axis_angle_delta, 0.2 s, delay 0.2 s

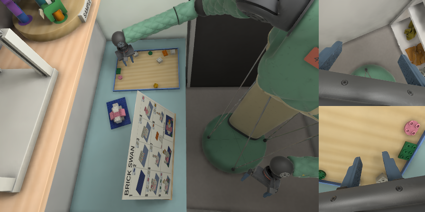R 194 -864 81, 1 0 -100, 92 -40 1, 40. L 361 143 -11, 50 0 -86, 0 -100 0, 110. Base. Camera 595 -147 1049, -26 -33 -91, -62 77 -11

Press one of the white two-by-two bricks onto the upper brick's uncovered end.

right position: -8.6 -4.4 -1.1; rotation: -0.12 0.07 0.99 2.9
left position: 0.0 0.0 0.0
base: 0.0 0.0 0.0
